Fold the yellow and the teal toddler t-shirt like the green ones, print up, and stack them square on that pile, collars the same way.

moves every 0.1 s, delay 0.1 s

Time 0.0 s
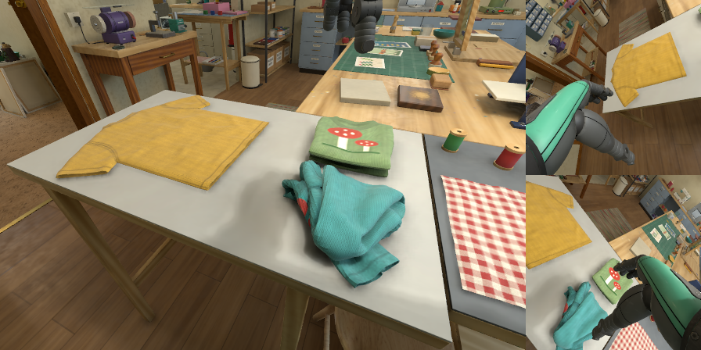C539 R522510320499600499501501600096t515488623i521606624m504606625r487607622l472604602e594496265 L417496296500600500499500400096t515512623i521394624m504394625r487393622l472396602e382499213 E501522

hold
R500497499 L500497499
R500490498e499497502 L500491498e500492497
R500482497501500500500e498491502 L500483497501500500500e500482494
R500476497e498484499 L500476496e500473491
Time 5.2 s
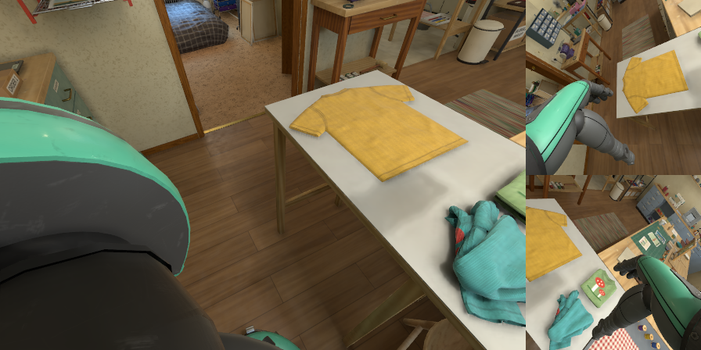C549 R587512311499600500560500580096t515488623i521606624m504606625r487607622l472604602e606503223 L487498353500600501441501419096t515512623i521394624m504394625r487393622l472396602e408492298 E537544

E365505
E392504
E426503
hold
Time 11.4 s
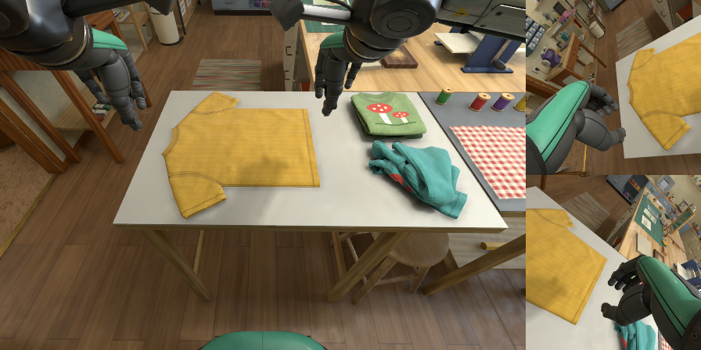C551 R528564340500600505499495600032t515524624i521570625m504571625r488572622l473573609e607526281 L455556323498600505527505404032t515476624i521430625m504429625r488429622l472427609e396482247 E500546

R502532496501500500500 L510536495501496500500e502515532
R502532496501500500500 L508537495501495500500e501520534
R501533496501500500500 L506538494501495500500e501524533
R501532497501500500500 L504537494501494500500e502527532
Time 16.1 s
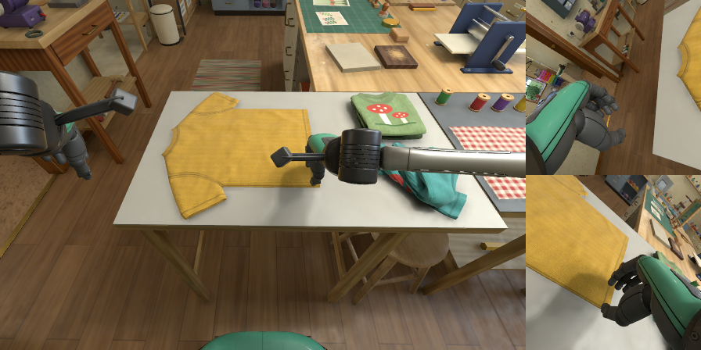C551 R529606336500599510499490599032t515523624i521570625m504571625r488572622l473573609e609543279 L418581321482598503557513419032t515477624i521430625m504429625r488429622l472427609e382503249 E500546

L485508490497499494500
L490510491499496492500e487532477
L495513492500494491500e490534483
L502514493500494491500e493537490
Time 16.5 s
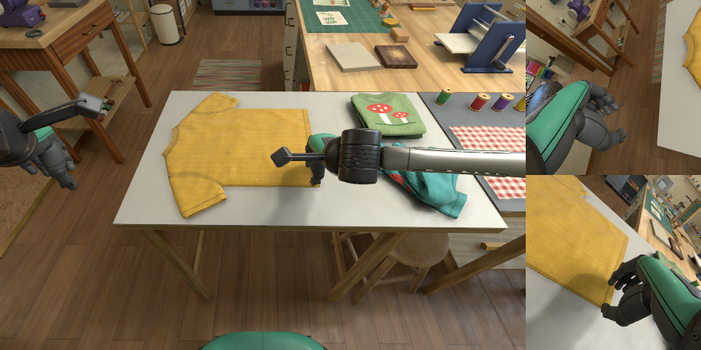C551 R529606336500599510499490599032t515523624i521570625m504571625r488572622l473573609e609543279 L413584317492600500560505420032t515477624i521430625m504429625r488429622l472427609e375514237 E500546

L510515494499495490500e495539495
L520516497499497490500e496540503
Re500501500 L528515500499499490500e500539509
L534514501499501491500
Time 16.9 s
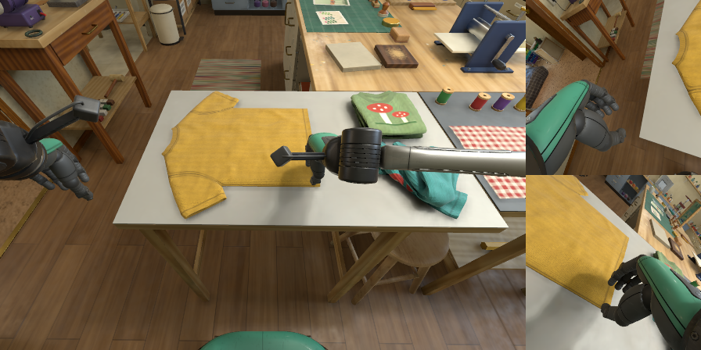C551 R529605336500599510499490599032t515523624i521570625m504571625r488572622l473573609e609543279 L418590315506600499565496424032t515477624i521430625m504429625r488429622l472427609e373529234 E500546

L541509504500504491500e506535521
L545510502499506493500e507529526
L542505502499506495500e509521528
L541502501499505497500e511517531
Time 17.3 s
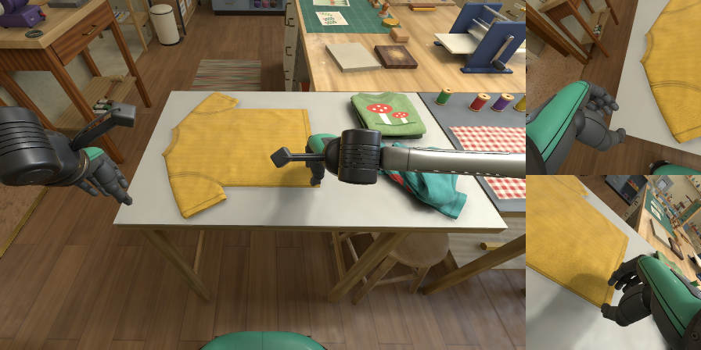C551 R529606336500599510499490599032t515523624i521570625m504571625r488572622l473573609e609544279 L435595316517599498560488421032t515477624i521430625m504429625r488429622l472427609e375544242 E500546

L537502500e512511533
L534500500501502500500e514506533
L530499499501502502500e514501532
L527498499502503504500e514497531
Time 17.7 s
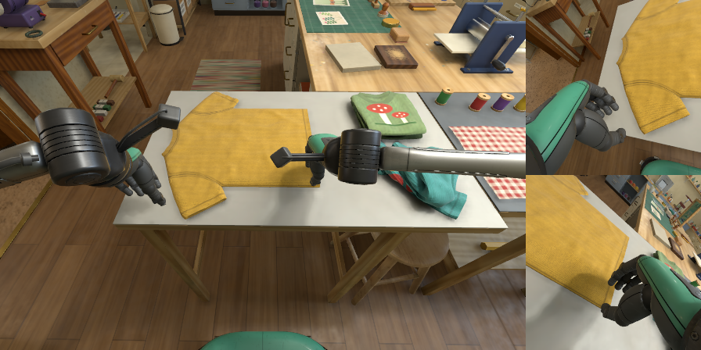C551 R529606336500599510499490599032t515523624i521570625m504571625r488572622l473573609e609544279 L450596317518598497557487419032t515477624i521430625m504429625r488429622l472427609e379549255 E500546

L522497499502503505500e515493530
R500500500 L518497499503502506500e513491527
L514496500503502506500e515488525
L511496500503502507500e513487522
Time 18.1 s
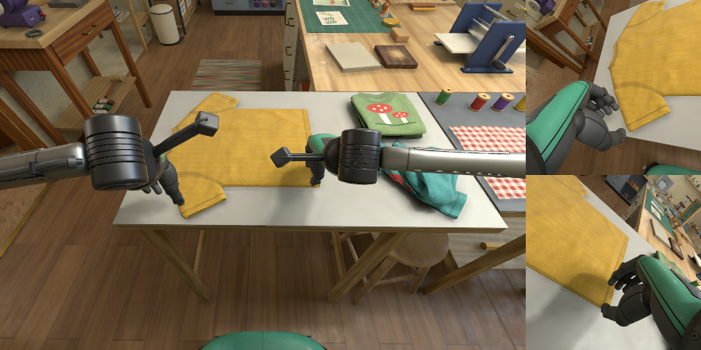C551 R529606336500599510499490599032t515523624i521570625m504571625r488572622l473573609e609544279 L458595316510599500555494417032t515477624i521430625m504429625r488429622l472427609e385547268 E500546

L508496500503502507500e512487519
L506496500504501507500e511487517
L504497501504501506500e510487514
L502497501503501505500e507488510
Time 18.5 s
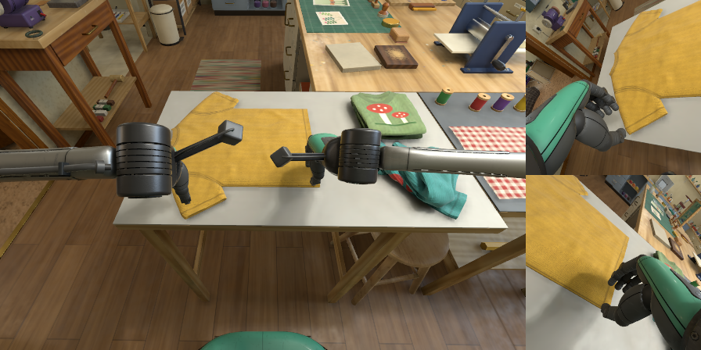C551 R529606336500599510499490599032t515523624i521570625m504571625r488572622l473573609e609544279 L461593317501600505553504415032t515477624i521430625m504429625r488429622l472427609e390541276 E500546

L501497501503500504500
L500498500502500504500e506493507
L500498500
L500499500501500501500
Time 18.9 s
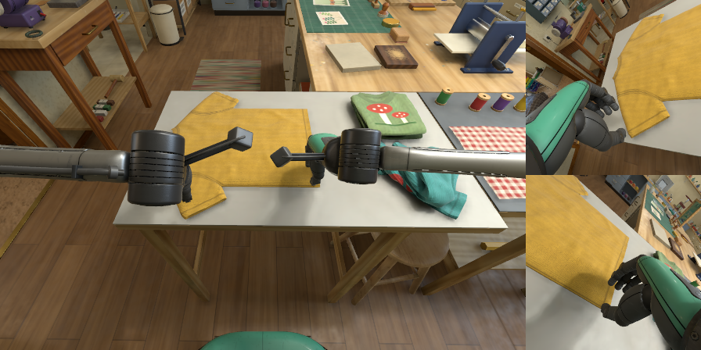C551 R529606336500599510499490599032t515523624i521570625m504571625r488572622l473573609e609544279 L462592317495600508552510415032t515477624i521430625m504429625r488429622l472427609e393538280 E500546

hold
L500500500
hold
hold
L500503499
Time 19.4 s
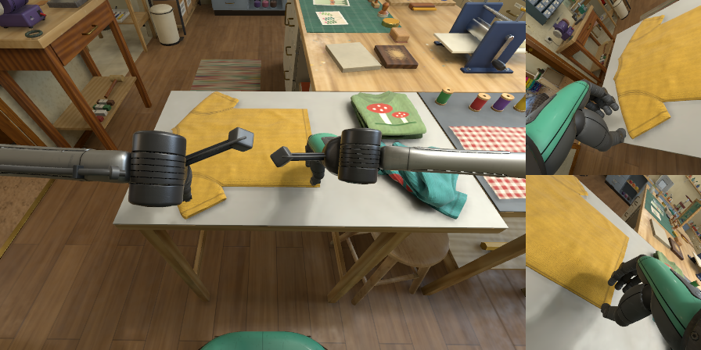C551 R529606336500599510499490599032t515523624i521570625m504571625r488572622l473573609e609544279 L462592318495599509552510415032t515477624i521430625m504429625r488429622l472427609e394537280 E500546

R500500500 L500506499
L500510498
R500501500 L500513498
R500502500 L500516498
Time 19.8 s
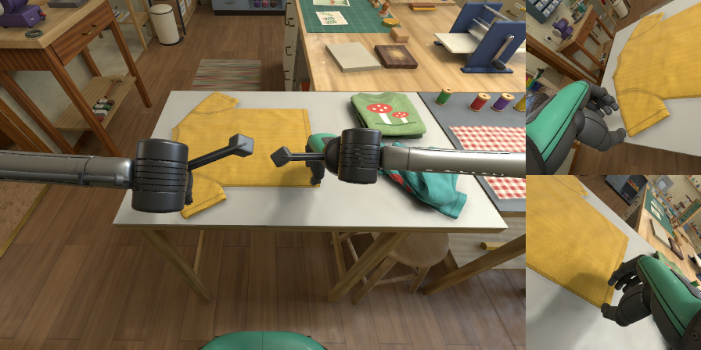C551 R529606336500599510499490599032t515523624i521570625m504571625r488572622l473573609e609544279 L462595317495599509552510415032t515477624i521430625m504429625r488429622l472427609e394538280 E500546

R500504500 L501518498e503505502
R500505500 L501519498
R500505500 L500518499
R500506499 L499519499
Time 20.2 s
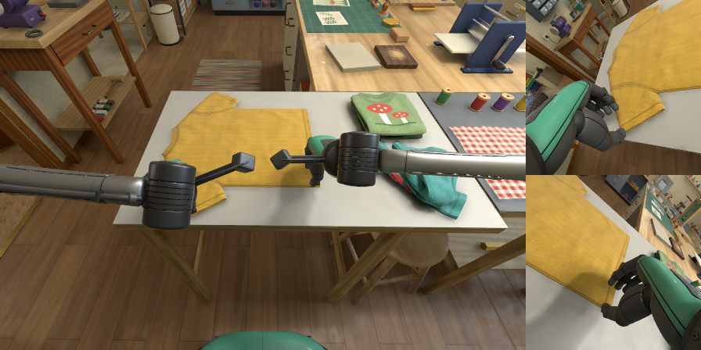C551 R529607336500599510499490599032t515523624i521570625m504571625r488572622l473573609e609544279 L462603317495599509552511415032t515477624i521430625m504429625r488429622l472427609e395541281 E500546

R500507499 L500518499
R500508500 L500517499
R500509500 L500515499
R500508500 L500512500
